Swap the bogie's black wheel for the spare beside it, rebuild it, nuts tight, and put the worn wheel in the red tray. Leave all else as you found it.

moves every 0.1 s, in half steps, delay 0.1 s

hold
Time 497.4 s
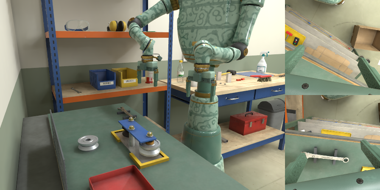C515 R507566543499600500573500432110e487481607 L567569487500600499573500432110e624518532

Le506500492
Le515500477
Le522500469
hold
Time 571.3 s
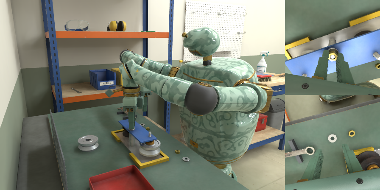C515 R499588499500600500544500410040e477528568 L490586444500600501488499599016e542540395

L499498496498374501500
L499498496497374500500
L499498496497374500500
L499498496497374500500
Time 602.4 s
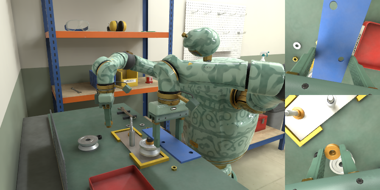C515 R461587446501600500500500400029e481531515 L519578396500600500410500455066e586525370

R421532482500518503500
R454518491
R483506496
hold
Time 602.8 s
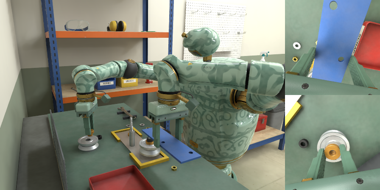C515 R447592443501600500490500400029e484538506 L519578396500600500410500455066e586525370

R503500500
hold
hold
R497510505
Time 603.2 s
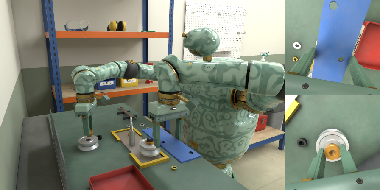C515 R447593443500600500490500400029e484538506 L519578396500600500410500455066e586525370

R491522508
R492524506
R497516503
hold
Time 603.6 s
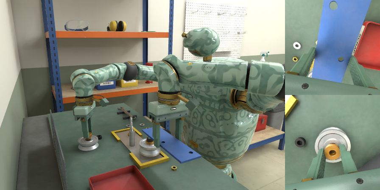C515 R445597444501600500491500400029e483540506 L519578396500600500410500455066e586525370

hold
hold
R501498502
R501500502
R501508502
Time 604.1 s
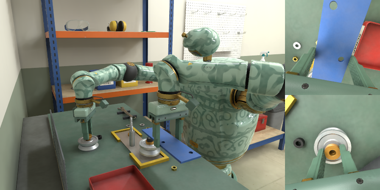C515 R445597444500600500491500400029e483541506 L519578396500600500410500455066e586525370

R501514502
R501512502
hold
hold
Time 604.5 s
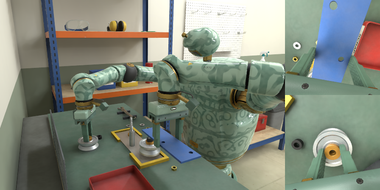C515 R445600444500600500491500400029e482542506 L520578396500600500410500455066e586525370

R501500502500500500540
R501500502500500500540
R501500502500500500540
R503500503500500500523
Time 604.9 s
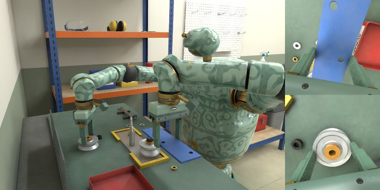C515 R445600444500600500490500400083e482542506 L519578396500600500410500455066e586525370

hold
hold
R502506499
R500520500
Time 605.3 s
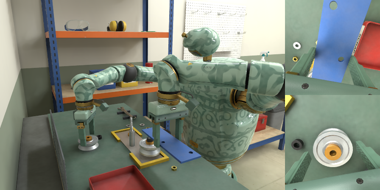C515 R445600444500600500490500400092e482542506 L519578396500600500410500455066e586525370

R501534502
R500536503
R501528502
R501514502
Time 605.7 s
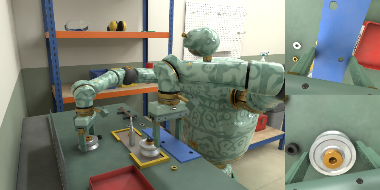C515 R445608444500600500491500400092e482546507 L519578396500600500410500455066e586525370

hold
hold
R501496502500502500460
R501498502500502500460
R501498502498500501460
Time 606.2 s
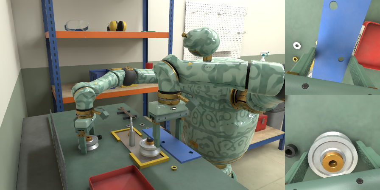C515 R445608444500600500490500401079e482546507 L519578396500600500410500455066e586525370

R501498502498500501490
R501498502500500500490
R501498502500500500490
hold
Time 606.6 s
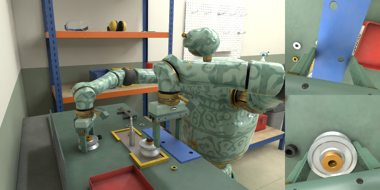C515 R445608444500600501490501400080e482546506 L519578396500600500410500455066e586525370

hold
R501498502497500500500
hold
hold
R501468502
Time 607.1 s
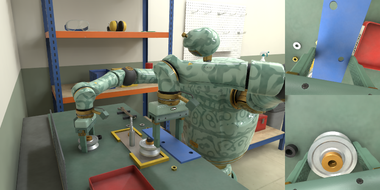C515 R445608444500600501490501400079e482546507 L519578396500600500410500455066e586525370

R503438500
R508412504
R520408509
R546420524500496500500
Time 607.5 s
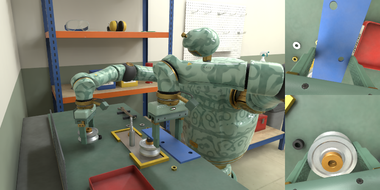C515 R447595444500600500490500400079e482538509 L519578396500600500410500455066e586525370

R574436543500492500500
R596450554500488500500
R602452556500488500500
R605456556502490499500
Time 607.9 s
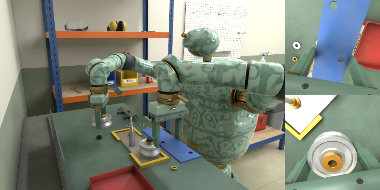C515 R463585454500600499497499400079e478527526 L519578396500600500410500455066e586525370

R602460556502490499500
R598466554500490500500
R589476549500490500500
R563500533
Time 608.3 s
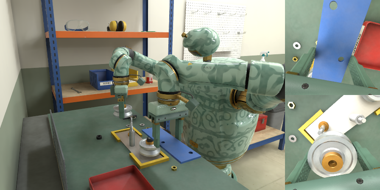C515 R483579464499600499504499400079e478522538 L519578396500600500410500455066e586525370

R536526519
R515542509
R505544503
R504534502
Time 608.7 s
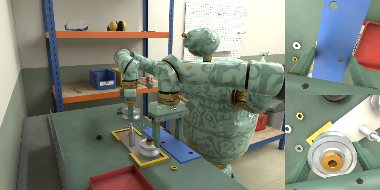C515 R487588467500600500505500400079e476526539 L519578396500600500410500455066e586525370

R504524502 L504494502
R501522502
R501524502
R504514502
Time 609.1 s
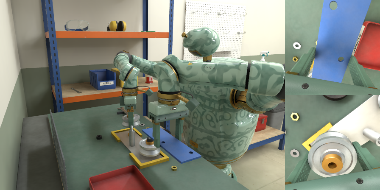C515 R487595467500600500505499400079e474529539 L519578396500600500410500455066e586525370

hold
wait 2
R501492502
hold
R501494502
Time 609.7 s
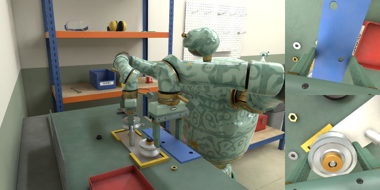C515 R487596467500600500505499400079e474530539 L519578396500600500410500455066e586525370

R501498502
R501504502
R501504502
R501502502
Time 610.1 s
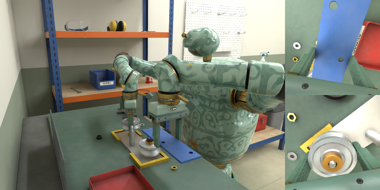C515 R487598467500600499505499400079e474531539 L519578396500600500410500455066e586525370

hold
hold
hold
R501504502
R501514502
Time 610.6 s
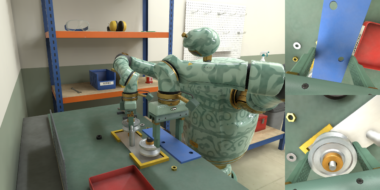C515 R487598467500600499505499400079e474532538 L519578396500600500410500455066e586525370

R501516502
R501510502
R501504502
hold
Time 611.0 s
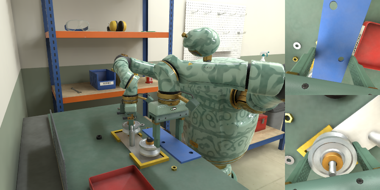C515 R487601467500600499505499400079e473533538 L520578396500600500410500455066e586525370

hold
R501500502499500506500
R503498503495500509500
R503496503491500502500
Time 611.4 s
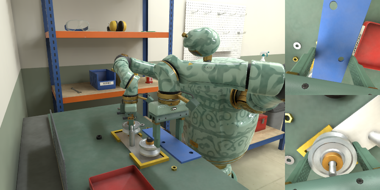C515 R487601467497600499505499400079e473532538 L520578396500600500410500455066e586525370

R500496503491498489500
R501496502500498484500
R501496502507500486500
R501496502513500494500
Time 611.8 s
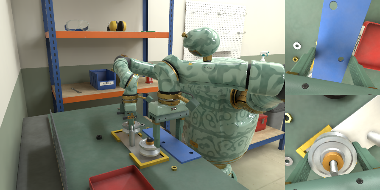C515 R487601467504600497506497400079e473534539 L520578396500600500410500455066e586525370

R501496502515500503500
R501496502510500512500
R503492500501500517500
R503492500491500515500
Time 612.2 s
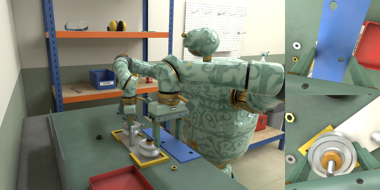C515 R487602467500600505505505400078e474532535 L519578396500600500410500455066e586525370

R503492500485500507500
R503494500490500498500
R503494503500500490500
R503494500504500492500
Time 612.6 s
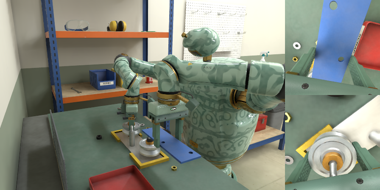C515 R487602467497600498505499400078e473533538 L519578396500600500410500455066e586525370

R503492500502500496500
hold
hold
hold
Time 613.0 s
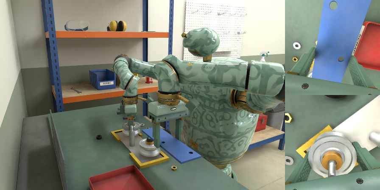C515 R487602467500600500505500400078e473533538 L519578396500600500410500455066e586525370

hold
R501500502
R501506502
R503510503
R501506502
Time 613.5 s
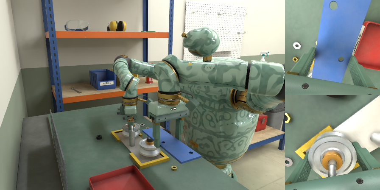C515 R487604467500600500505500400078e473534538 L519578396500600500410500455066e586525370

R501504502
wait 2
R501500502
R501502502498500501518
hold
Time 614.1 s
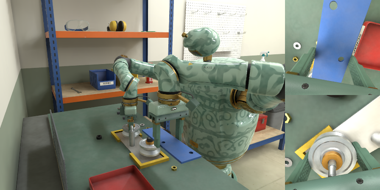C515 R487604467500600500505500400078e473534538 L520578396500600500410500455066e586525370

R503500503500500500500
hold
R501494502
R501470502
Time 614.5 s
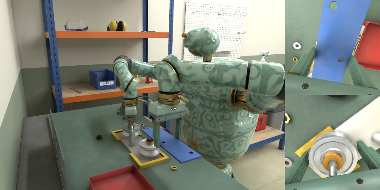C515 R487604467500600500505500400096e473534538 L520578396500600500410500455066e586525370

R503442500
R503424500
R501420502
R498420501
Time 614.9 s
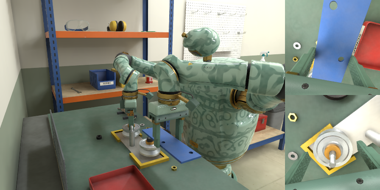C515 R487592467500600500505500400096e475527539 L520578396500600500410500455066e586525370

R489426499500498500486
R458452496500496500500
R424484492500492500484
R401518490500492500500
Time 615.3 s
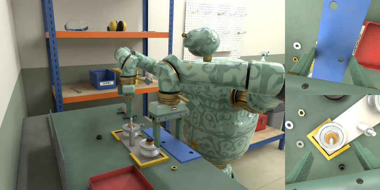C515 R481580466500600500507500400069e477522539 L520578396500600500410500455066e586525370

R399540490498490501485
R407562491498490501500
R418576492498490501489
R430578493498492501500
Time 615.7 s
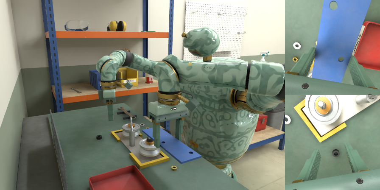C515 R462589464501600500514500401040e475530535 L520578396500600500410500455066e586525370

R445566496500494503500
R470540498500496503500
R492516499
R500502500
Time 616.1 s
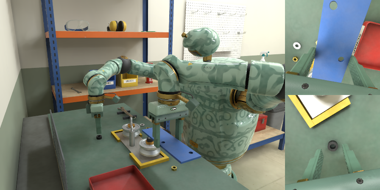C515 R452600463501600500518500402040e474536532 L519578396500600500410500455066e586525370

hold
R501502502
R501514502
R500526503
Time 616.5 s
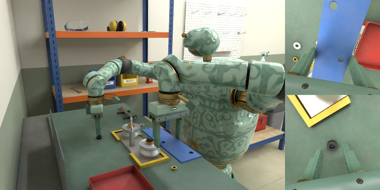C515 R452601463500600500518500402040e473536532 L520578396500600500410500455066e586525370

R500532503
R501528502
R503516500
hold
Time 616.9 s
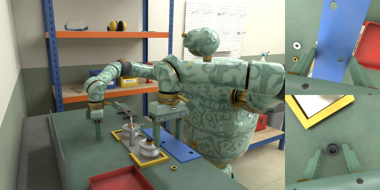C515 R452607463500600500518500402040e473540532 L519578396500600500410500455066e586525370

R501498502
R501498502500500500460
hold
hold
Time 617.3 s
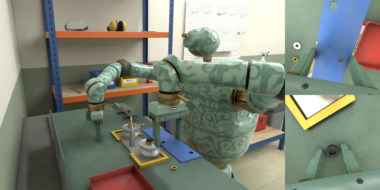C515 R452608463500600500518500402022e473540532 L520578396500600500410500455066e586525370

hold
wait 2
R507470502
R518442503
R542426507500504500500
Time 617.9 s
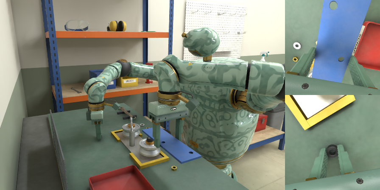C515 R452604463500600500518500402022e473536533 L519578396500600500410500455066e586525370

R567428510500508500500
R583428510500508500500
R590428512502508499500
R595430512502508499500
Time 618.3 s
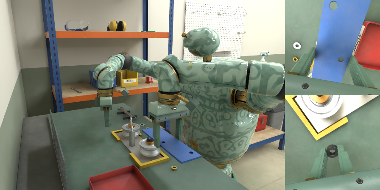C515 R466589464499600499514500401022e475527538 L520578396500600500410500455066e586525370

R595432512502510499500
R584440511502508499500
R570452510502506499500
R543472506
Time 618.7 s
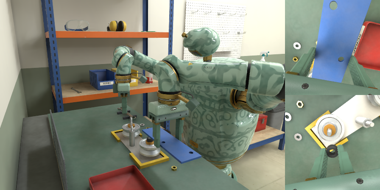C515 R484577467499600500507500400022e479519540 L520578396500600500410500455066e586525370

R517490502499502498500
R503498500
hold
R501502502
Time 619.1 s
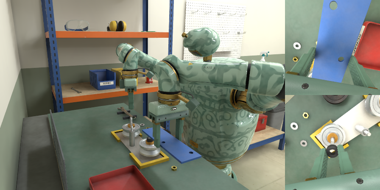C515 R487574467500600500506500400022e479519540 L519578396500600500410500455066e586525370

R501518502
R498536501
R498542501
R498538501
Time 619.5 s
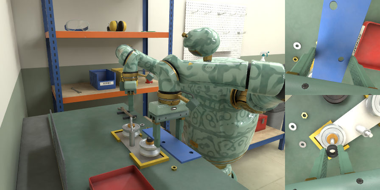C515 R487579467500600500506500400022e477522540 L520578396500600500410500455066e586525370

R500526500
R501518502
R501508502
R501502502
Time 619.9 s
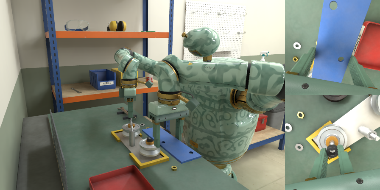C515 R487585467500600500506500400022e476524540 L520578396500600500410500455066e586525370

hold
hold
R501514502
R501528502
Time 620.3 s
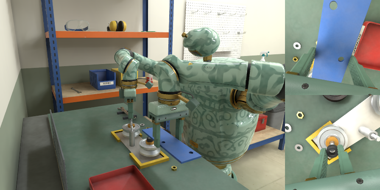C515 R487586467500600500506500400022e476525539 L520578396500600500410500455066e586525370

R501530502
R501520502
R501510502
hold
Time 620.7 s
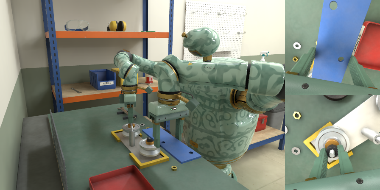C515 R487591467500600500506500400022e475527539 L520578396500600500410500455066e586525370

hold
hold
R500508500
R501516502
hold
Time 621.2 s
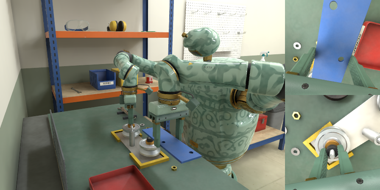C515 R487593467500600499506499400022e475528539 L520578396500600500410500455066e586525370

R501504502
hold
hold
R500500500500500500519
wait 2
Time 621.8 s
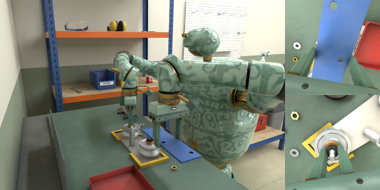C515 R487593467500600499506499400041e475529539 L520578396500600500410500455066e586525370

hold
R503484503
R503458503
R504438505 L494494518
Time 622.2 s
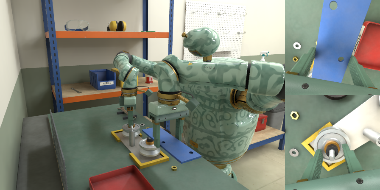C515 R487591467500600500506500400041e475527539 L519578396500600500410500455066e586525370

R507430512 L480492545
R515450534500498500500 L463492574
R525486565500494500500 L454492595
R532524583500492500500 L450492606
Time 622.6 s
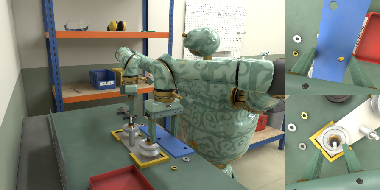C515 R489580471500600499507499400041e477522546 L514578406500600500411500455066e576522375

R534546586501492502500 L449490609
R535562580503492500500 L448492607
R532570574502492499500 L448492604
R529570567500494500500 L451494602
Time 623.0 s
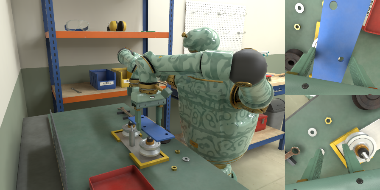C515 R495590488500600500513500401041e475528560 L503577428501600500411500455066e559518388

R524560558500494500500 L456496595e442488571
R517540540 L467510573e455498555
R511518520 L479528543e468512531
L491530518
